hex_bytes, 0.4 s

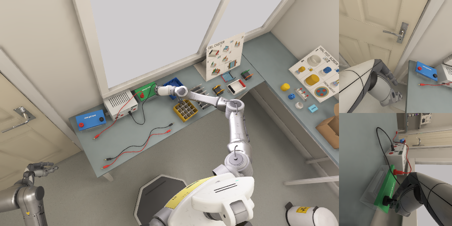R 127 1148 725, -29 63 72, -94 -4 -35, 0, tips 17 40 133, 17 62 135, 7 49 68, -11 47 60. L -384 1008 138, 61 70 38, 77 -41 -49, 10, tips 15 -32 134, 16 -69 135, 7 -46 79, -11 -43 71. Base. Camera 2029, 17 89 42, 98 -18 0

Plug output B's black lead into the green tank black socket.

8177FE812800800800FFF8008008008008008008008008008008008007FD7FC7FF800800800E7B800800800800800800800800800800800800800800800
